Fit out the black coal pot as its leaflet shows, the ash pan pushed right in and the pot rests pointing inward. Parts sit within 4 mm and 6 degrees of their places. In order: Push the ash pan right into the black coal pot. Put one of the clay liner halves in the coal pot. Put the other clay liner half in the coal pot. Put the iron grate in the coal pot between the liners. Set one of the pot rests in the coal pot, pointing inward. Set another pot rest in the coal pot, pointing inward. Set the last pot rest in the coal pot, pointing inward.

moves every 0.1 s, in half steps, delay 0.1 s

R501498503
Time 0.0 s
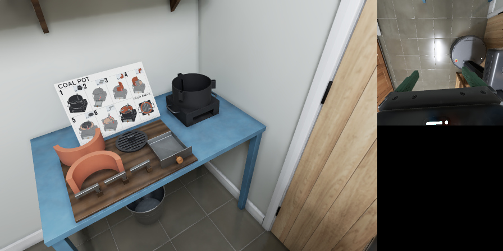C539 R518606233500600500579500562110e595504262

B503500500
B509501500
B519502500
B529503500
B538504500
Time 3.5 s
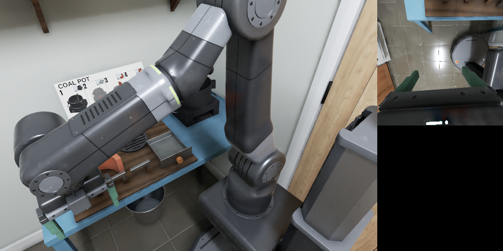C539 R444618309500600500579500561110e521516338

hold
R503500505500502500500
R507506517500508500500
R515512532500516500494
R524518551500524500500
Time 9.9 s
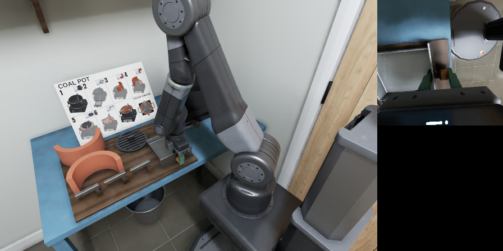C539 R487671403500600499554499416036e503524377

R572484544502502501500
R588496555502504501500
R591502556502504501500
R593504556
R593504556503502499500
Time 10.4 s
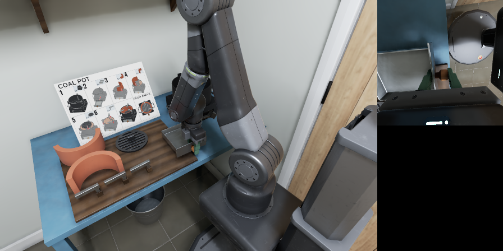C539 R507669415499600499552500415036e515523388

R594504555503504499500
R593504556
R593506556503504499500
R588508555
R568510551
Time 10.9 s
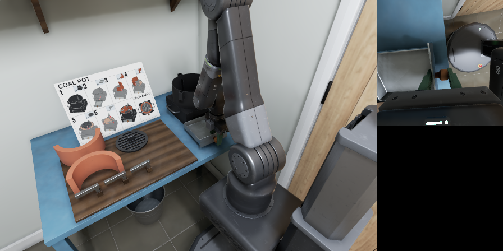C539 R532671430500600499549500413036e528525402

R544512545501502498500
R519512533
R502512521502500501500
hold
R497500503
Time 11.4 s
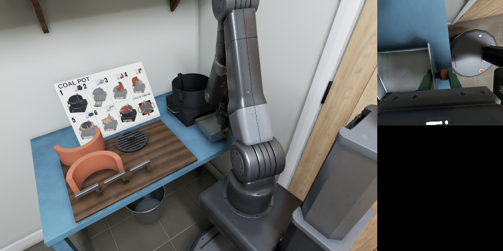C539 R540675439500600499549499413036e531529410

hold
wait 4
R499498497
hold
hold
hold
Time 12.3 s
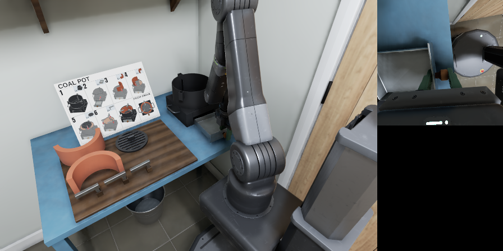C539 R539675439500600499549499413036e531529410

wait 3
R499496502
R496496505
R494496506
R494498506
R492498506
R490498505
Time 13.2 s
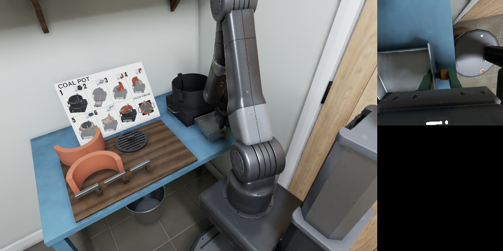C539 R538675441500600499549499413036e530529410

R490496505
R494496506
R494498506
R497498503
hold
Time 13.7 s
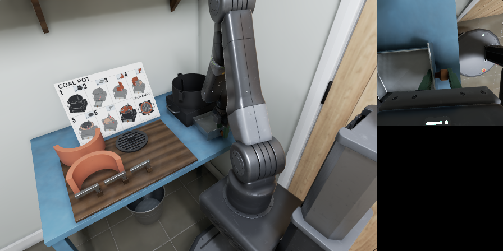C539 R536675443500600499548499413036e529530411

hold
R493498515501496503500
R487498534501492503500
R483500549501490503500
R481500555501490503500
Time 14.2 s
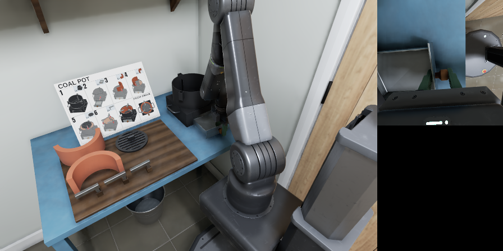C539 R534675449500600499552499415036e529531413

R476498555
R473498552
R472500544504498501500
R476502536
R481500526
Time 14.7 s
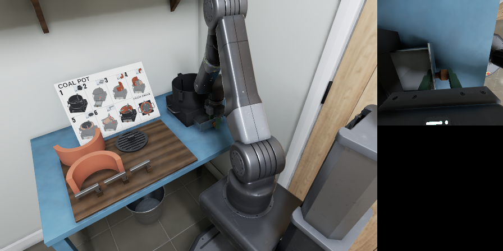C539 R527676463499600500555500417036e526536418

R488500517
R493500508
R497498501
hold
hold
R501500498498500499521
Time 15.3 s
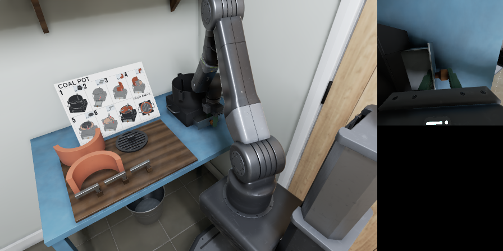C539 R525676465499600500555501417036e525537419

hold
hold
hold
hold
hold
hold
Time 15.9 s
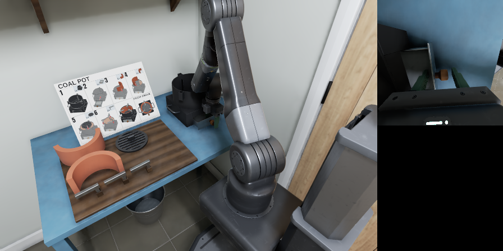C539 R526676465499600499555500417057e525537420

hold
R501478498
R501456496500498500495
R504440493502488501500
R508440488503474499483
R512460481503456497500
R516484476504438495487
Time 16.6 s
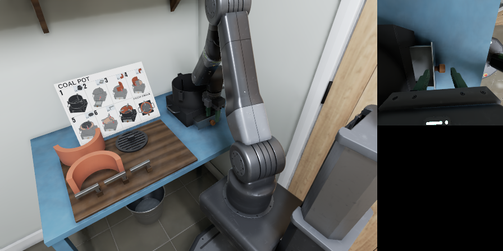C539 R527664464500600501566501425040e528529409

R517498474506430495500
R517500474508430496490
R513506477508430496500
R512514483507428498493
R509524486509428499500
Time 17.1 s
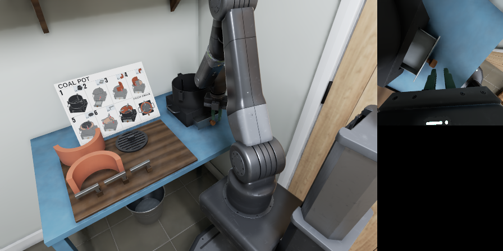C539 R531664458501600507598500480011e529527406

R505532489510430501495
R502534492510430503500
R502534494510434503495
R497528501508444502500
R490520512506458502500
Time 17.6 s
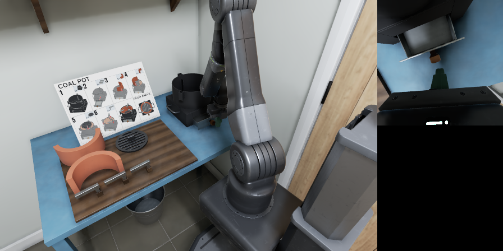C539 R532673456493599514591501542000e530530412

R480510523502478501500
R475502534500492500500
R473498540
R472498542
R473498538
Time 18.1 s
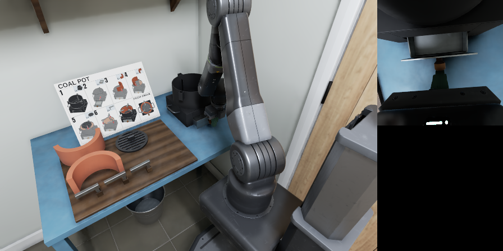C539 R527675463490599514583500555000e528533416

R477498533
R485498522
R489498513502500501500
hold
R497498503
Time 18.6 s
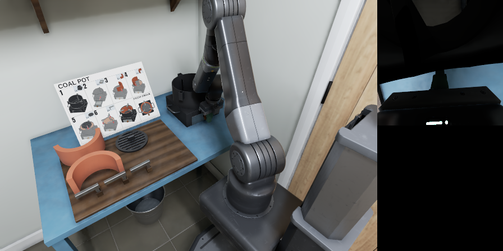C539 R522675470491599514583500555000e525536418

hold
hold
R508488488500500500500
R514480469498502499510
R496472446497510497506
R465468437497518497508
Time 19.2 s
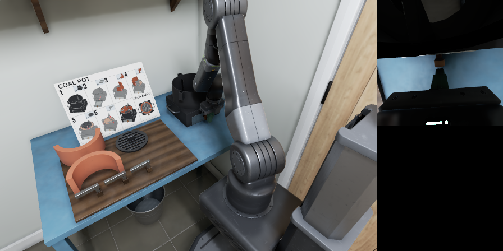C539 R523673467491599513584500554000e526532413

R431470441497526497500
R409476450496530499508
R399480456496532499500
R399480456496534499503
R396480457497532501500
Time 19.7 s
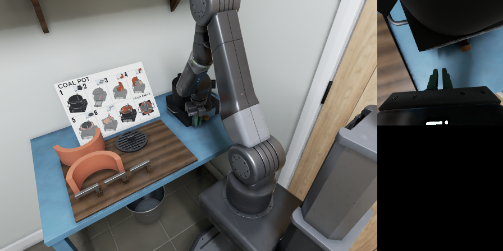C539 R502666453497599511595499530014e514528400

R396480457497532501503
R396480457496532501500
R398480458496532501504
R398480458497534501500
R397480455497534501504
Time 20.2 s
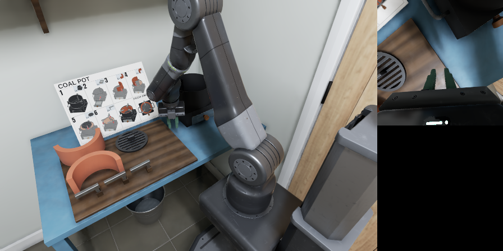C539 R477661443500600509600500504020e505528391

R397482455495532503500
R398482458495532503503
R398480458497532501500
R398480458497532501504
R399480456497532503500
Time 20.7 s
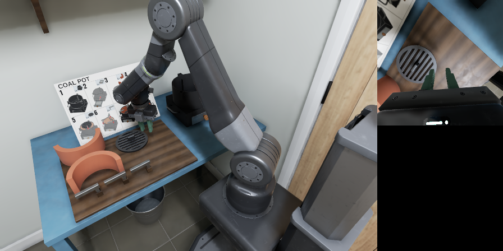C539 R446656430502600506596500470032e491532382

R398480458497532503504
R398480458497532503500
R398480458497532503503
R398478458497532503500
R398480458497532503504
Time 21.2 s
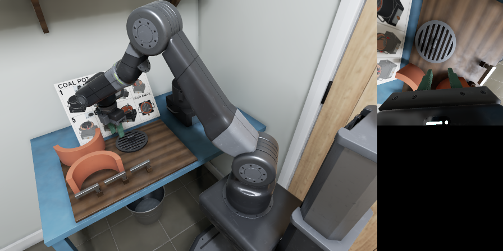C539 R417651418502600503582500443038e479539377

R400480458497532503500
R404484459497530503500
R420500467499524504500
R445518476499518502500
R473524487499510502500
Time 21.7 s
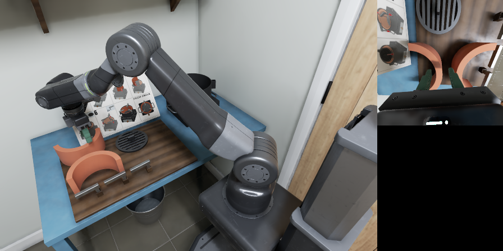C539 R394648409501600501566500425042e469548373

R492522498
R500512500
hold
R503498499
hold
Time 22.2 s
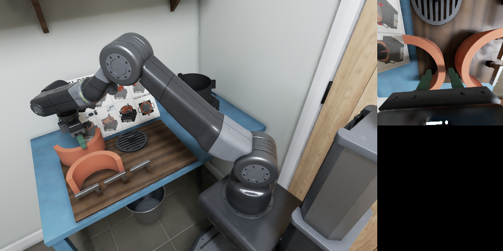C539 R390653407500600500562500422042e465552373

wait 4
R506496502
hold
R504498501
hold
hold
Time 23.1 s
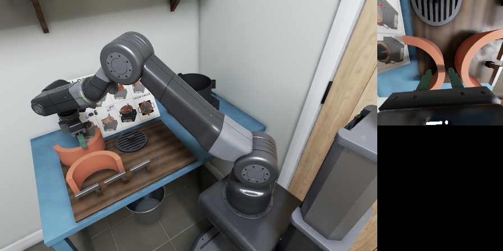C539 R390653408500600500562500422042e466552373

R503508499
R503516497
R503518497
R503512499
R503506499
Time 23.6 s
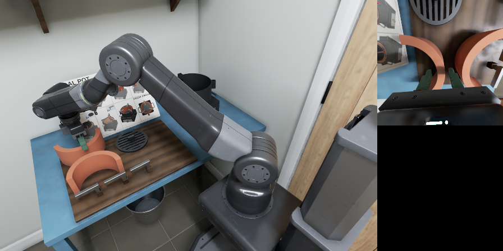C539 R390656407500600500562500422042e465553373

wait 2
R503498499500500500460
R502498501500500500460
R502498501500500500460
hold
R503498499500500500463
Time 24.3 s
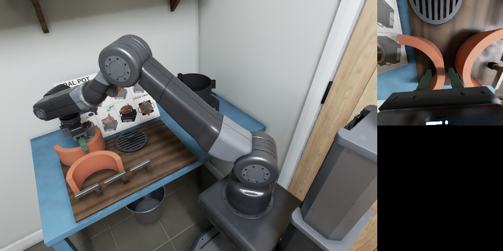C539 R390657407500600500562500422026e464553373

hold
hold
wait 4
R504478501
R511458505499498502500
R533442527501490503500
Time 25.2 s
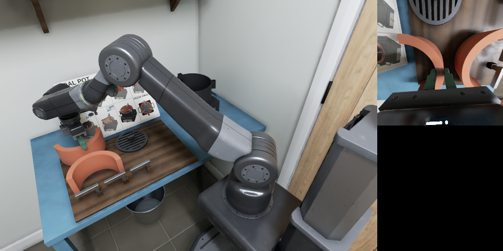C539 R391654408501600500563499422021e466552373

R558436548502482501500
R575442561502476501500
R580452565502474501500
R582458566502474501500
R582456566502474501500
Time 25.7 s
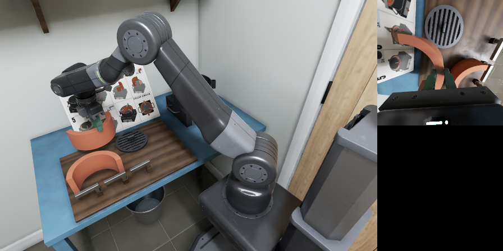C539 R410641423501600500578500438021e479539379

R584456566502474501500
R584456566502474501500
R582458567502474501500
R582458567502474501500
R582458566502474501500
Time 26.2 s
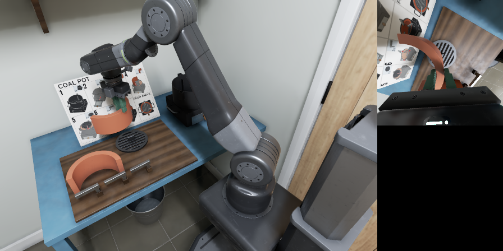C539 R432631441501600501591500459021e494531385

R584458566502474501500
R582456566502474501500
R582458566502474501500
R582458566502474501500
R582458566502474501500
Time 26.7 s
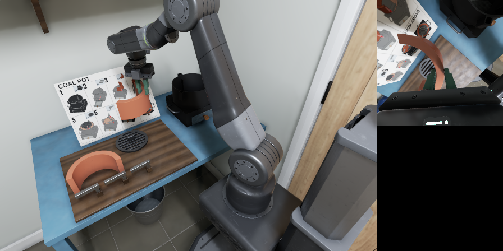C539 R454621459501600502599500484021e506527390

R582458566501474503500
R582458566501474503500
R582458567502474501500
R582460566502474501500
R582468566502474501500
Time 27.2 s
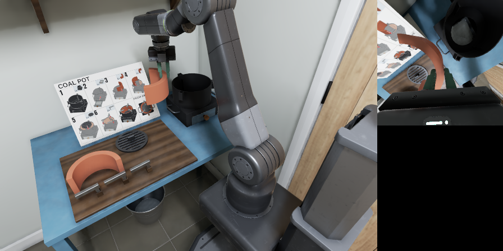C539 R476611477500600502600500509021e515526396

R583476568501474503500
R585484569501474503500
R585488569502474501500
R586490567502474501500
R584490566501474503500
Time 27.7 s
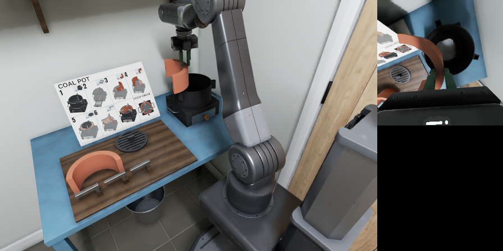C539 R499608496499600503594500534021e522529406

R584490566501474503500
R580490565502474501500
R569494555502478501500
R553500540501484503500
R529508520501490503500
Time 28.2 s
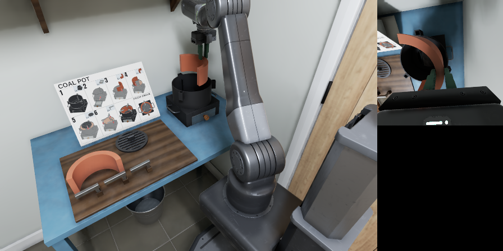C539 R518608512497600503585501553021e529535418

R509512505
R499506497500500500500
hold
hold
R501494496499500502500
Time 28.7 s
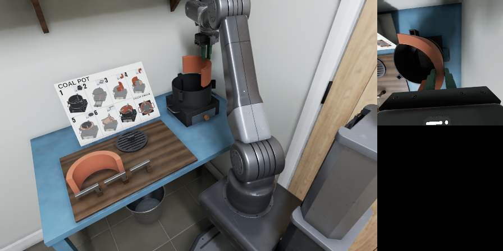C539 R520611513498600504584500555021e529536419

hold
hold
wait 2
R497492495
R495492494499500502500
hold
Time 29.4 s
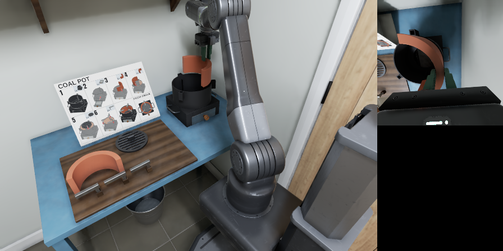C539 R519611513497600503584501555021e529536419

R499494496
R499494496
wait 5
R499500496
R498506493
R498508493
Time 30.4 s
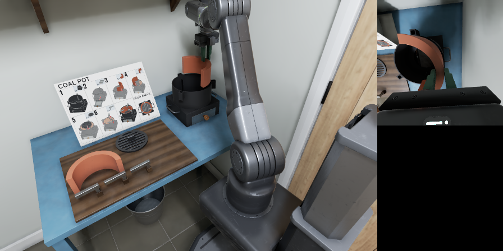C539 R519612512497600503584501555021e529536419

R497506495
R499504496
R502506494
R503508497497500501500
R502512501
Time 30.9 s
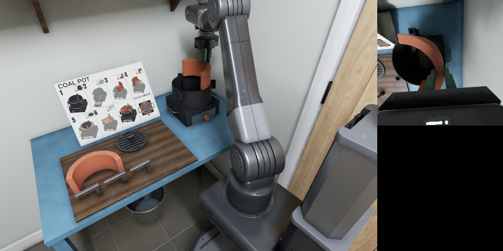C539 R519615512497600503584501555021e529536420

R501518504496498499500
R501524503496498499500
R500532500496500501500
R499540497497500501500
R499548497
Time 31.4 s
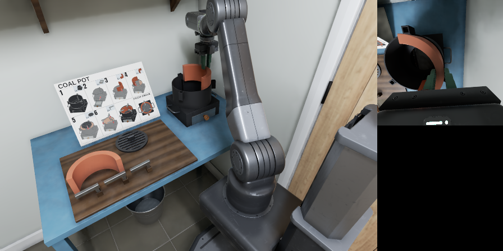C539 R520623513498600500583502555021e528539423

R499546497
R499536496
R499520496
R499504496
hold
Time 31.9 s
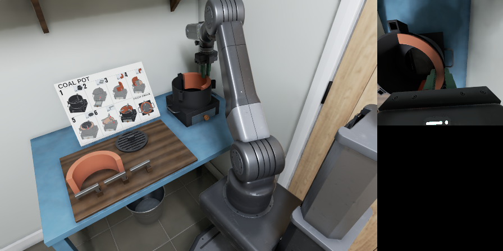C539 R519634513498600500583502556021e527542426

hold
R501498498500500500510
R501498498500500500509
hold
hold
hold
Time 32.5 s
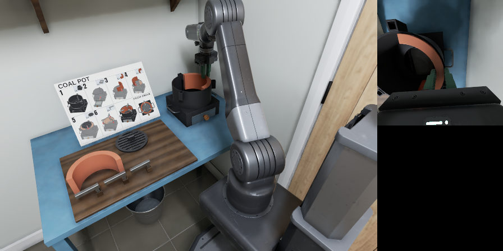C539 R520635513498600500583501556021e527542427

hold
hold
hold
hold
R499480496
R492462491500502500500
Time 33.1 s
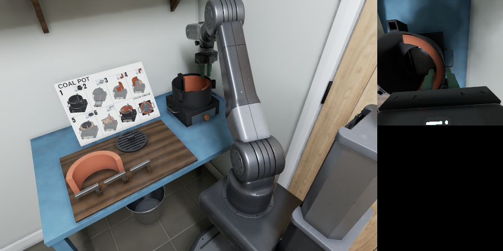C539 R520634513498600500583502556030e527542426

R470460468500512500500
R448472446501520498504
R430486428501526498500
R424500422500530500505
R425506420500530500500
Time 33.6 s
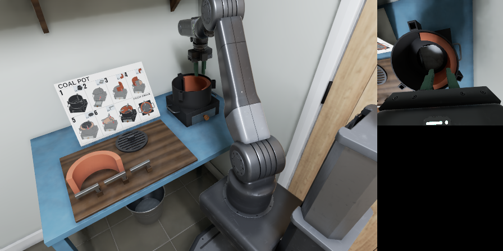C539 R508627501499600501591501542035e523534415

R425506420500530500500
R422504421500530500500
R422504421500532500504
R424506422497532501500
R425506420497530501500
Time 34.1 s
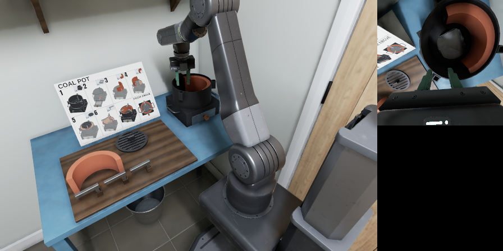C539 R487629481499600501599500514039e516528402

R424508422500530500500
R424510422500530500500
R425512420500530500500
R424514422499530502503
R426514422499530502500
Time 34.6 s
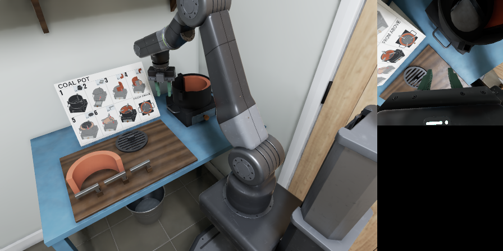C539 R468632462500600501599500488039e510526393

R426514422500530500500
R426514422500530500500
R426514422499530502500
R426514422497532501500
R424512422497532501500
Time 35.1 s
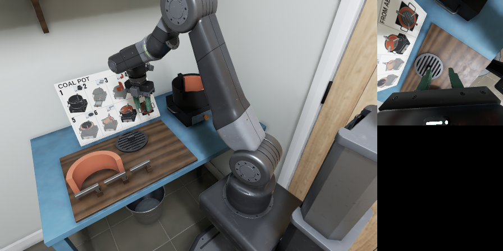C539 R445637439500600501591500458042e499528383

R423512424500530500500
R426514422500530500500
R426514422499530502500
R428514423499530502500
R428514423499530502500
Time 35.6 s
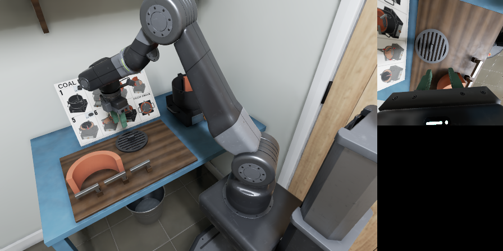C539 R424641418500600501575500434042e488532375

R426514422499530502503
R427512425499530502500
R432514428500528500500
R448526446499522502500
R465538464499514502500
